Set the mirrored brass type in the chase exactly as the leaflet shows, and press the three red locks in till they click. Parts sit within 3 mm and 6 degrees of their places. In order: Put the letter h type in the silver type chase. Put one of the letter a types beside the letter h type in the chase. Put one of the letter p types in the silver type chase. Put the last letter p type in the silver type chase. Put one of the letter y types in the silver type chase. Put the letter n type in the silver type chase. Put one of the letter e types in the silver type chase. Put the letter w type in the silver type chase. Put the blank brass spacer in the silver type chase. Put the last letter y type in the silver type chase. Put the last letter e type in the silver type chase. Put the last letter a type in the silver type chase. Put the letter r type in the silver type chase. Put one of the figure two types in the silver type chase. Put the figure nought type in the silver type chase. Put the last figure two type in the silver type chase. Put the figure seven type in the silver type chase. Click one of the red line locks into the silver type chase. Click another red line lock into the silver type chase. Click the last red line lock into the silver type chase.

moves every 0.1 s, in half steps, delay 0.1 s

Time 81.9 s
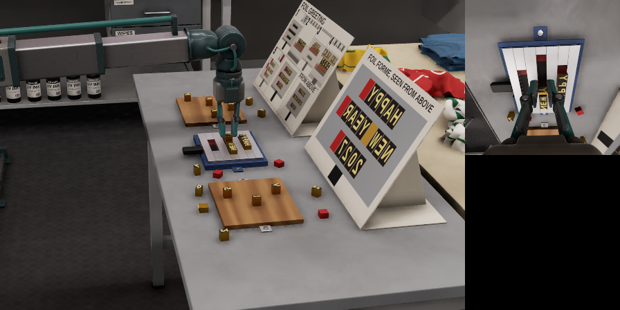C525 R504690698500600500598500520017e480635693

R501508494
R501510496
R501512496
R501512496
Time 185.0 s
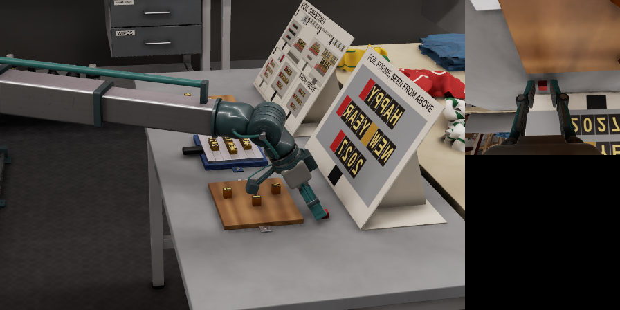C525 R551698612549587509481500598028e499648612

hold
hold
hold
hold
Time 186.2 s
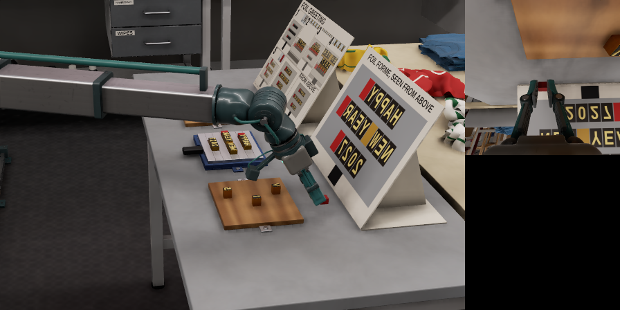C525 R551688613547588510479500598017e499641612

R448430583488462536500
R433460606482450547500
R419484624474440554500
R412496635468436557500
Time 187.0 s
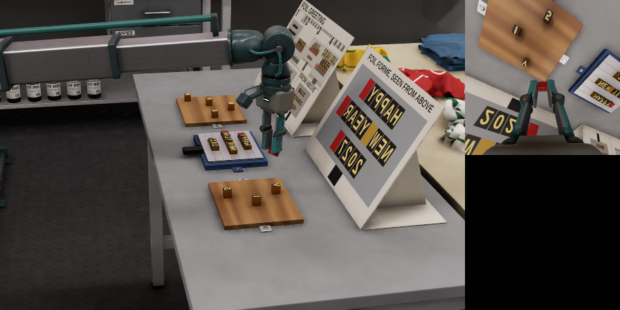C525 R527677649495600493427501569017e505622649

R411500639441432539500
R413498639438434532500
R416498638435434525500
R416496636435434519500
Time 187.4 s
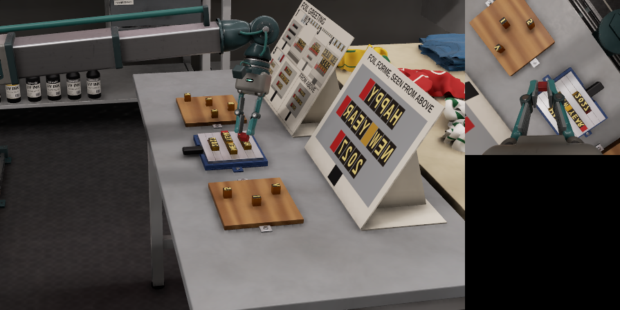C525 R513677672484588456406501535017e499627687

R416500636434434513500
R421506631435436507500
R433526615445444501500
R448548593456456497500
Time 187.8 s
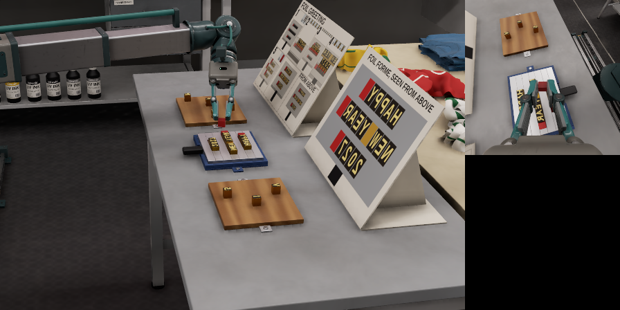C525 R499677694502565424400500498017e478638724

R464564562470470498500
R480568535482482498500
R491554514
R497536503
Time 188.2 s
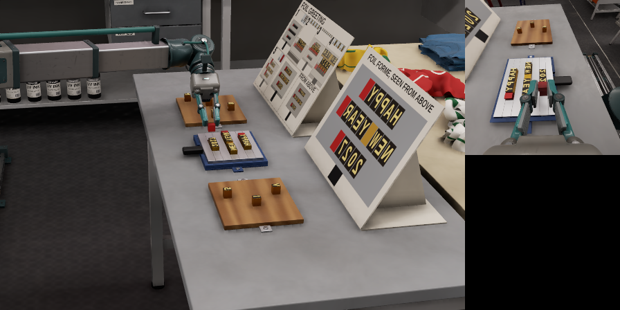C525 R493687704517550415402500481017e462655740

R500520502
hold
hold
hold
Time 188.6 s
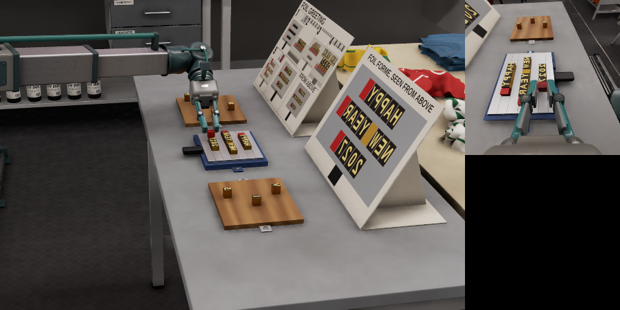C525 R493690705517550415402500480017e461659741

hold
R500502498
R501504494
R502508492
R501510494
R501512496
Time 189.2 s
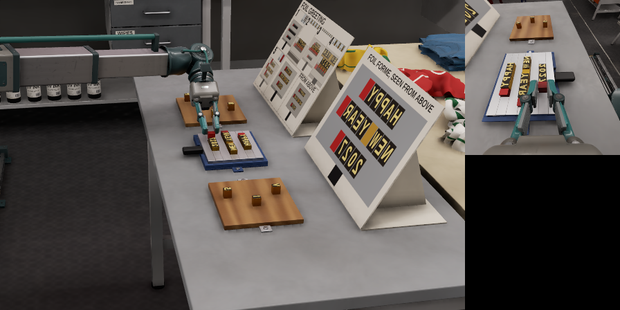C525 R493691704517550415402500480017e462660740

R500512500
R500512500
hold
hold
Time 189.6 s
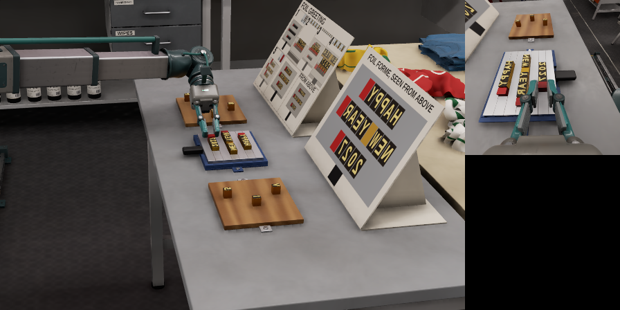C525 R493693704517550415402500480017e462662740

hold
R500506500
R500512500
R500516500
R500514500
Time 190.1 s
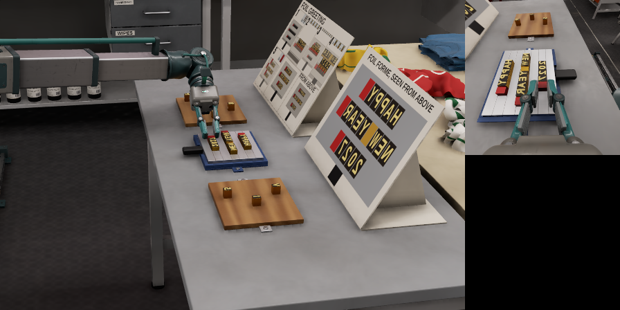C525 R493694704517550415402500480017e462663740

hold
hold
hold
R500518498
R500520498
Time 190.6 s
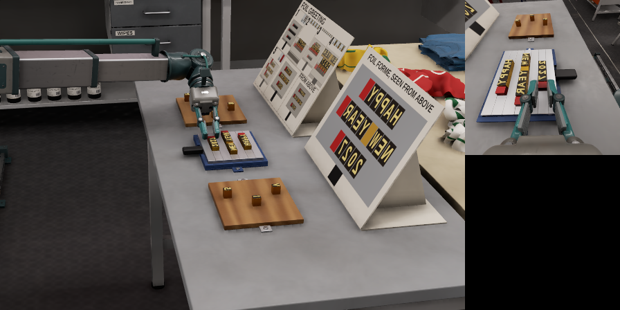C525 R493694704517549415402500480017e462664740

hold
R500520500
hold
hold
R500512498
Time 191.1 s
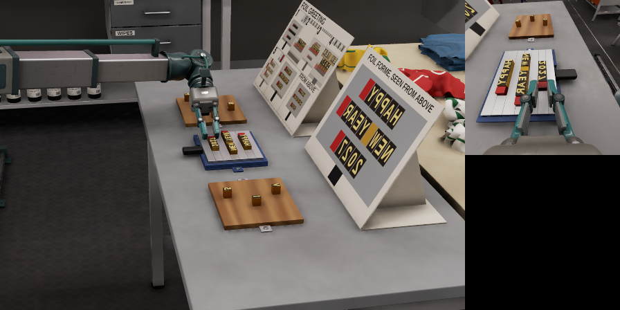C525 R493694704518548414402500480017e462664741

R500502498
R500496498
R500488500
R500476500
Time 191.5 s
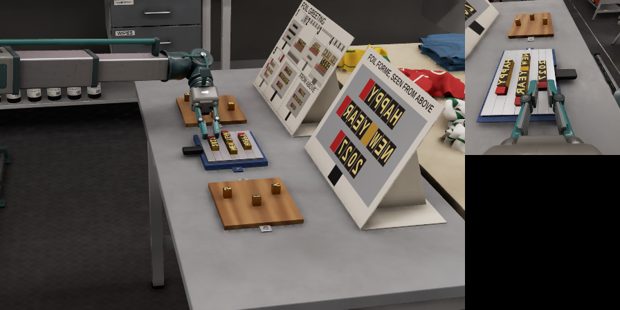C525 R493694704517550415402500480017e462663740

R498462500502502500500
R496440499512504502500
R492422500524506503500
R485420501548512506500
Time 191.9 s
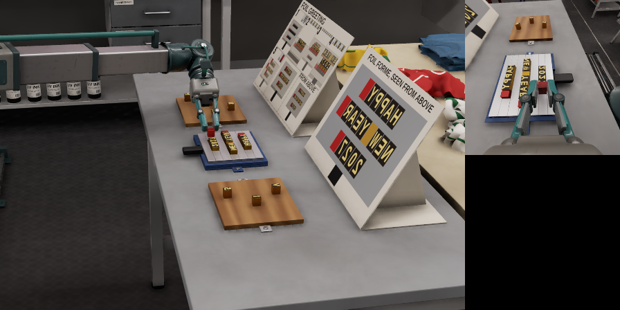C525 R493687704516553417402500481017e462657740

R479434504568518508500
R476460505586522510500
R474482509592524509500
R472494508595528504500
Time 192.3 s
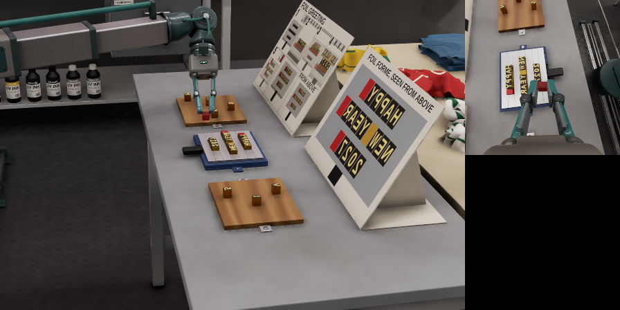C525 R489677704506581442400501491017e463635729

R472500508590538499500
R472500508577554492500
R474502507561572490500
R476500505539586490500
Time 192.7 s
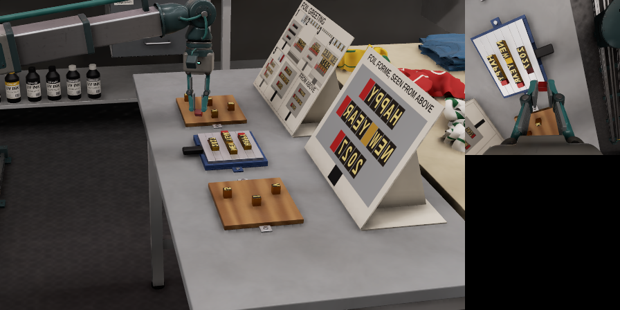C525 R485677706499599486401501515017e462624708

R479500502522594494500
R481500502509598498500
R482502500502600498500
R482502500500600500500
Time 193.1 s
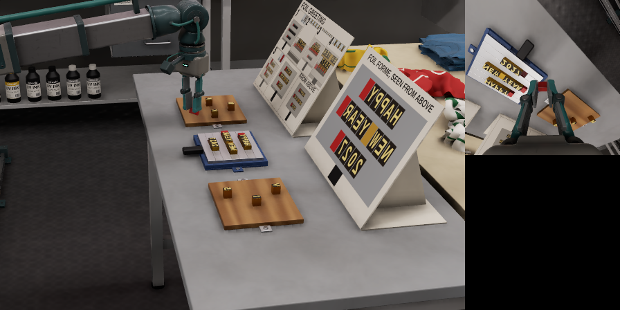C525 R481677706500600500423500564017e458623699

R482500500500600500500
R482500500500600500500
R482500500500600500500
R482500500500600500500
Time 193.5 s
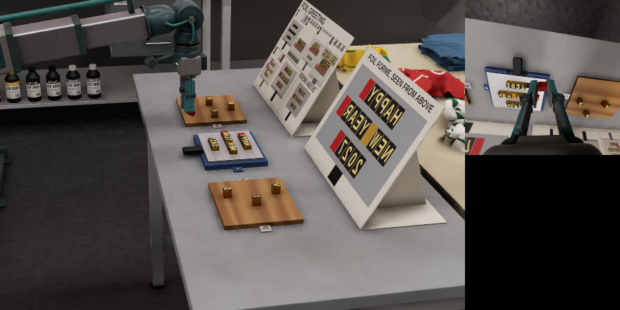C525 R478677706500600500470500595017e455623699

R482500500500600500500
R480500500499600494500
R476500499495598485500
R470500498486590470500
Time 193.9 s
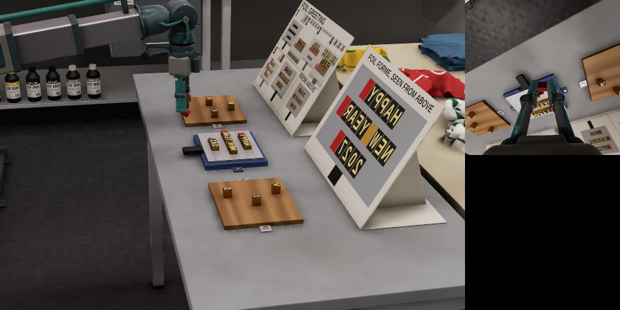C525 R475677706501600499527500596017e452623699

R466502497476580458500
R464516494466564450500
R466534495460548449500
R474566497464532458500
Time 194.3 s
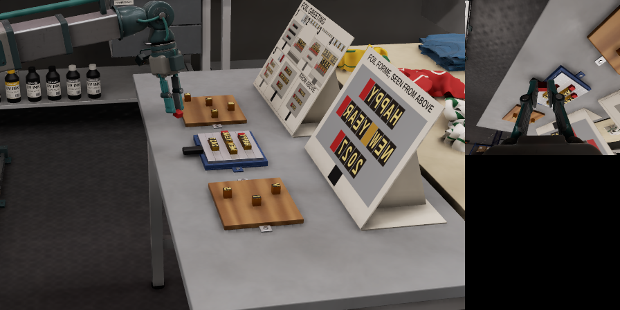C525 R469678706520596481566501575017e437625705

R482590498472520469500
R490596500483512482500
R494584501
R496556499
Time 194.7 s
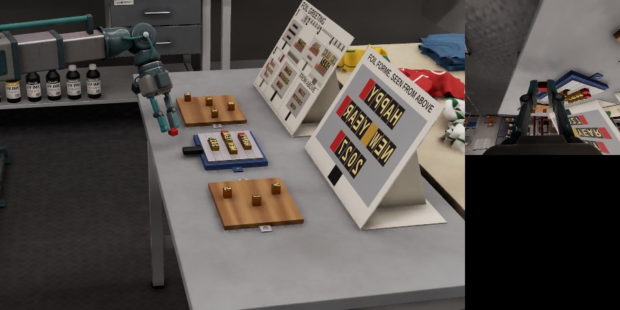C525 R467692705533587463575500566017e426641714

R498534500
R500518500
R500510500
hold
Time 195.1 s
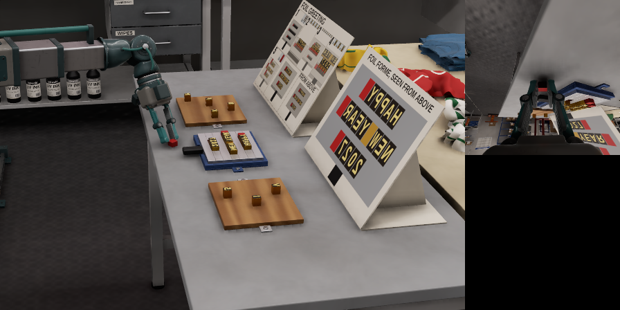C525 R466698705533587463575500566017e425647715

R500502500500500500513
R500500500
hold
hold
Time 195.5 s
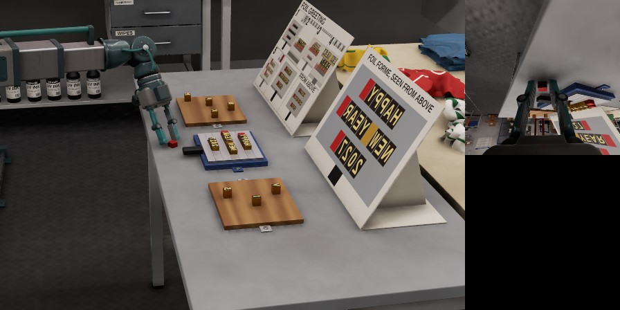C525 R466698705533587463575500566030e425648715

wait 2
R500488500
R500474500500498500500
R502462498502486502500
R502460498503466505500
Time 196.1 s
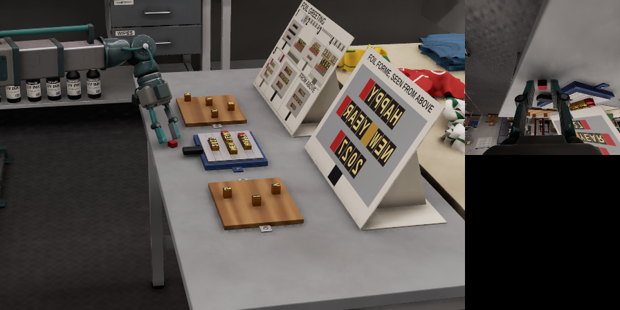C525 R466697705533587463575500566030e425647715

R507468495506436509500
R509480494507408514500
R509490494509390516500
R509496494506380518500
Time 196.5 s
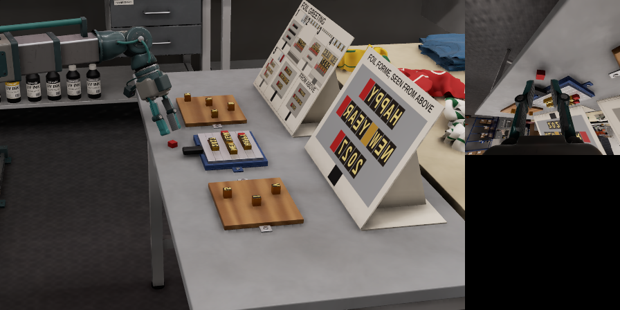C525 R467692705537589473558501581030e423641708

R509498494505376517500
R510498492501374516500
R510498492497374514500
R510500492496374509500
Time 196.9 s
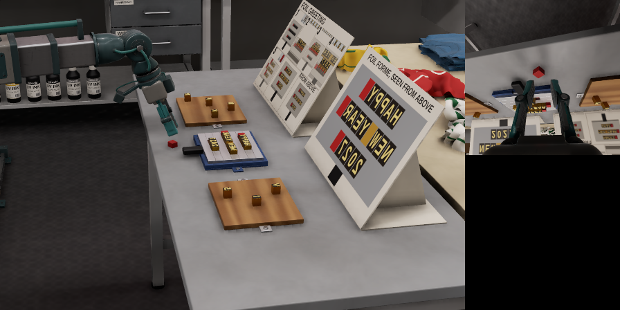C525 R469691704535594505486500599030e425638693

R508500491499374504500
R508500490502374498500
R508500490507374495500
R508500491511374494500
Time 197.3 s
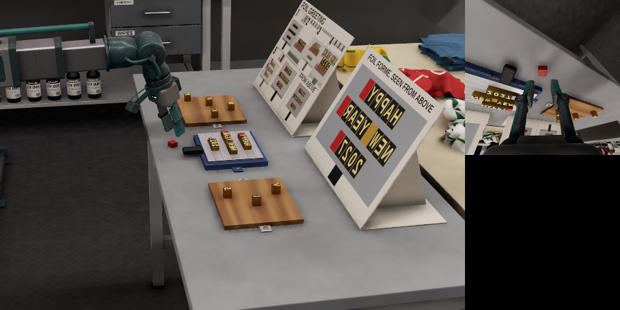C525 R470691702520595524424500565030e434637683

R506502491517374495500
R506502489519376498500
R506502489520378502500
R506502489520386504500
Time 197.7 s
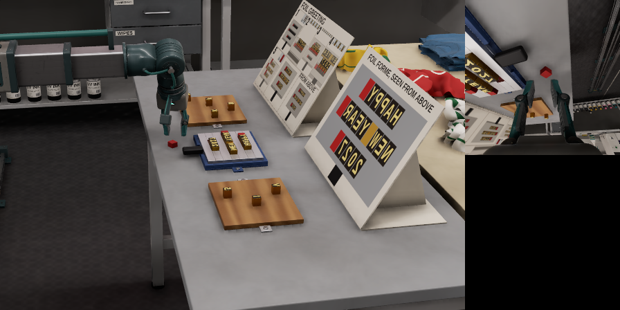C525 R471691701499592539400499499030e447639674

R504504491517402506500
R502508492513424507500
R501510494507450504500
R501512496503474503500
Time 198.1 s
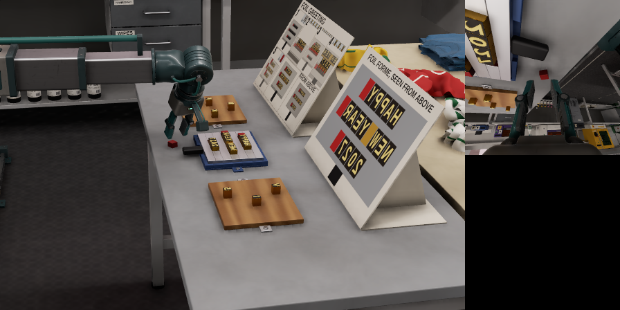C525 R472692699473587540418500443030e463642673

hold
R500506500
R500502500500498500500
hold
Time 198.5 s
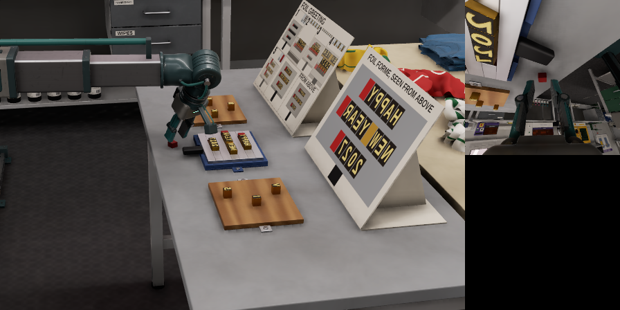C525 R472693698467586538425500434030e466644674

hold
hold
R500510500
R500520500
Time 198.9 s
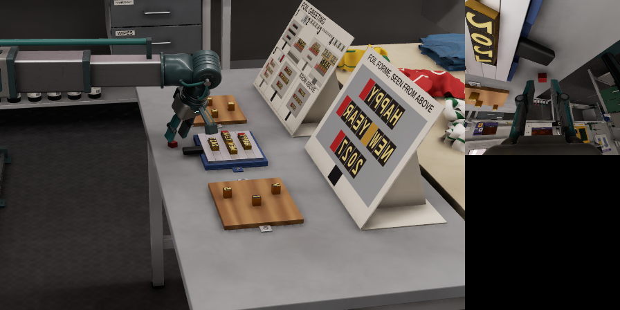C525 R472693698467587538425500434030e466644674

R500528500
R500528500
R500522500
R500514500500500500477
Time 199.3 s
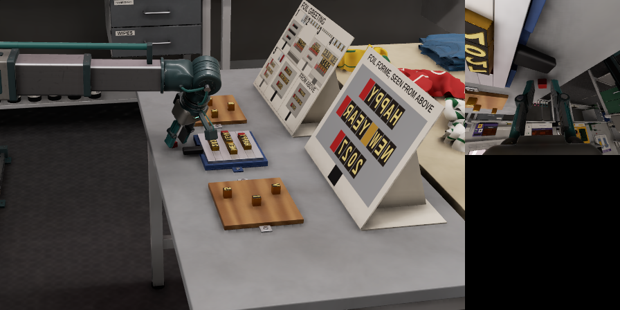C525 R472697698467586538425500434030e466647674

hold
hold
hold
hold
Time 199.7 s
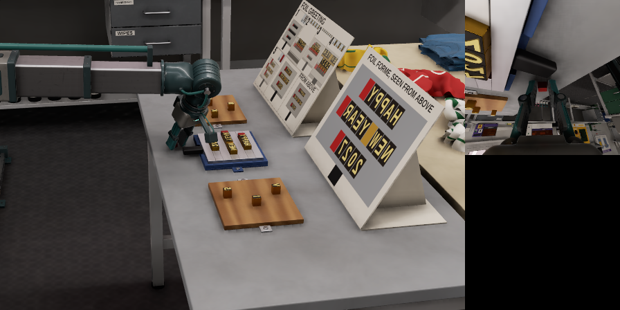C525 R472699698467586538425500434018e466648674

hold
R500498502
R500488502
R502472500498500500500
R504446501495502497500
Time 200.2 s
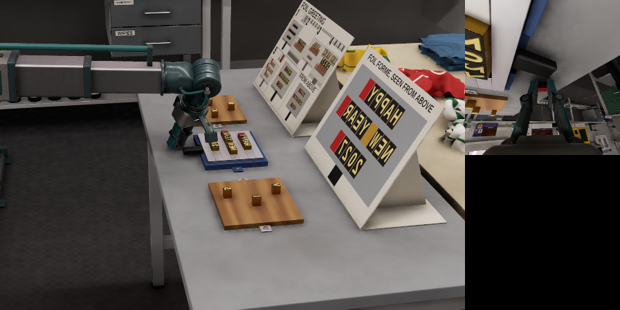C525 R472698699467586538425500434017e466648674

R508422502488504489500
R515410505474512478500
R525414509458518467500
R534438511442524457500
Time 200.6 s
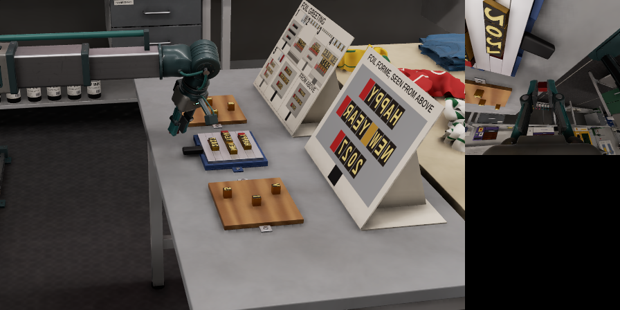C525 R473689699470589534424500435017e464637676

R540464513430528453500
R545484511424530451500
R545494511420530452500
R545496511417528456500
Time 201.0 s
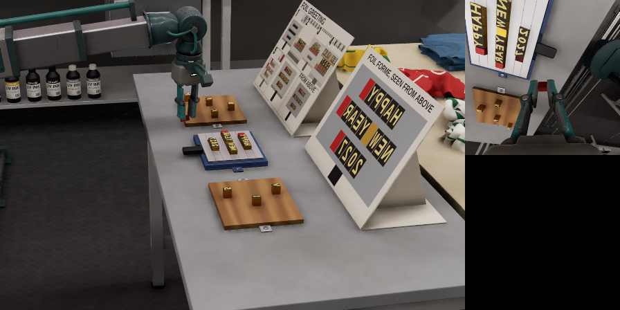C525 R479679701499600500415499448017e456625694

R542496513417528460500
R542500513414530463500
R542506515413530467500
R538524514416528472500
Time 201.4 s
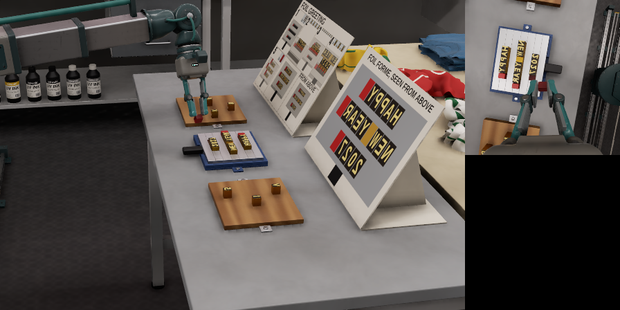C525 R486679702517587454407499463017e454631718

R534542515425524478500
R522554511444518484500
R513556507465512491500
R506544501
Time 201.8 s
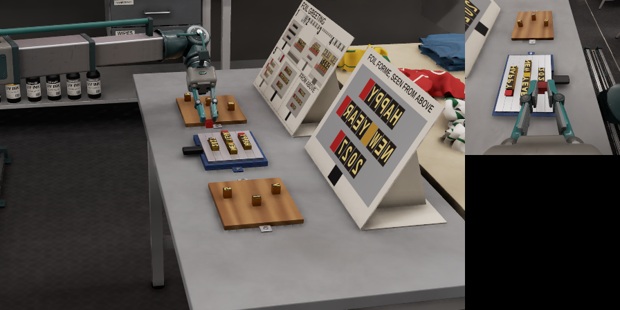C525 R492684705518556419402500478017e460651738

R502530500
R500516500
R500510500
hold
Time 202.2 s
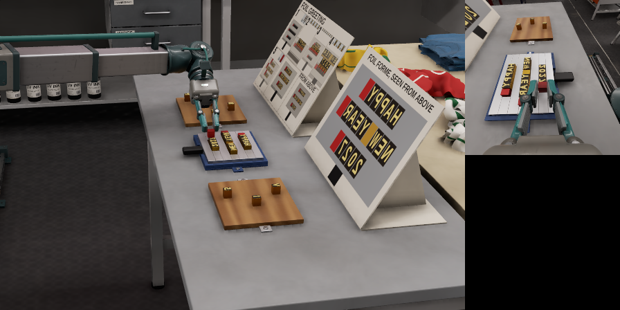C525 R493690705517550415402500481017e462659741

hold
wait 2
R500500498
R501502494
R502506492
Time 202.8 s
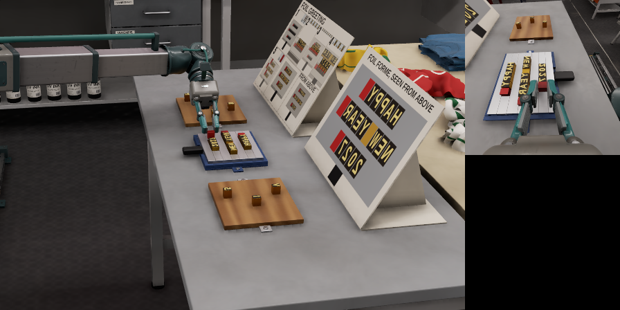C525 R493691705517550415402500481017e462659741

R501510494
R501512496
R500514500
R500512500
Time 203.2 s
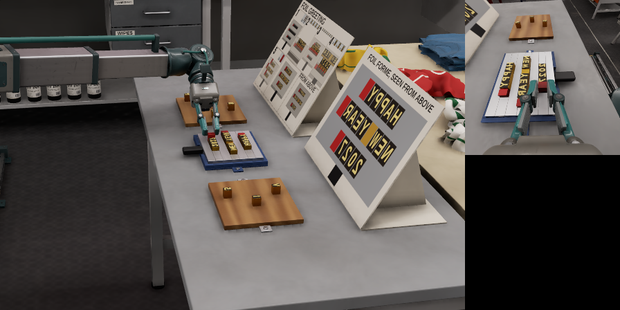C525 R493692704517550415402500480017e462661740

hold
R500504500
hold
hold
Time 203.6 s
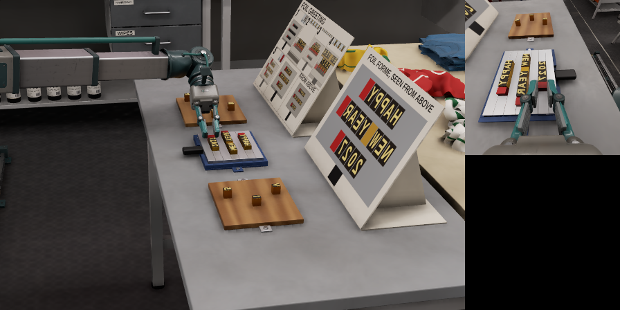C525 R493693704517550415402500480017e462662740

hold
R500506498
R500510498
R500514498
R500518498
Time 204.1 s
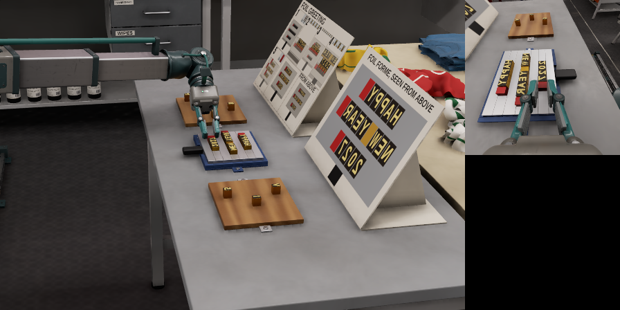C525 R493694704517550415402500480017e462662740

hold
R500518498
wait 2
R500512498
R501506496
R501504496
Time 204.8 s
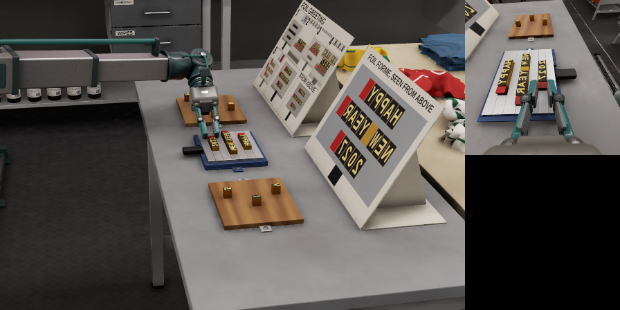C525 R493694704517549415402501480017e462663741

R501502496502500502511
hold
hold
hold
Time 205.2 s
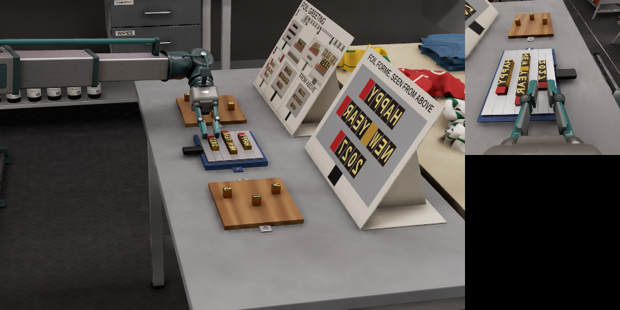C525 R493694704517550415402500480022e462663740

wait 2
R500498502
R500490502
R500476502
R502452500500500500503
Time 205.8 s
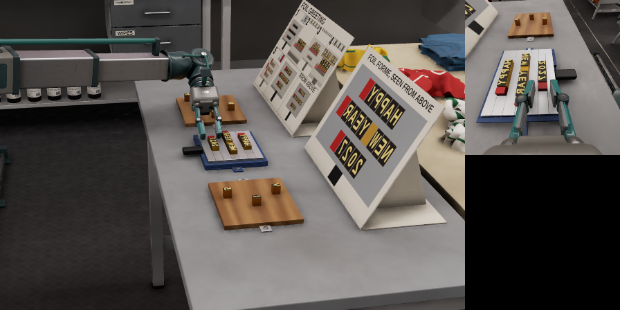C525 R493694704517550415402500480028e462663740

R505426503500500500519
R514404511
R524392521500500500530
R534394532
